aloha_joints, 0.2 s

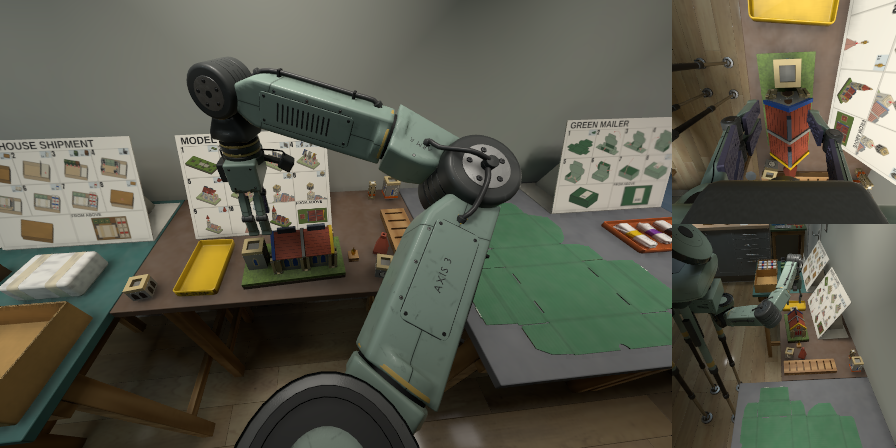R joints 44 113 -68 109 119 -102 -18, 621 121 1026, 1 0 -100, 100 1 1, 61. Torso joints 610. Base. Head -5 43. Camera 239 -7 1346, 73 -7 -68, -9 -100 0
[0.766, 1.968, -1.185, 1.895, 2.076, -1.773, -0.323, 0.50, 0.610, 0.000, 0.000, 0.000, -0.089, 0.746]

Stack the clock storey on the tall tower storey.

[0.913, 1.928, -1.143, 1.959, 2.080, -1.797, -0.346, 0.51, 0.612, 0.000, 0.000, 0.000, -0.089, 0.746]
